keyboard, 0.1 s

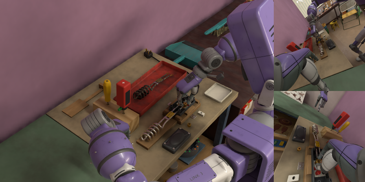R 228 1024 1150, 0 100 0, -93 0 -37, 6, tips 14 33 124, 16 63 124, 7 45 62, -10 43 56. L -37 943 829, -1 100 1, -49 0 -87, 66, tips 15 8 124, 16 -102 125, 6 -43 74, -10 -40 66. Base. Camera 1926, 1 64 77, 100 -2 0

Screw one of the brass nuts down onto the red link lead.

R> q9 x2 L> x1
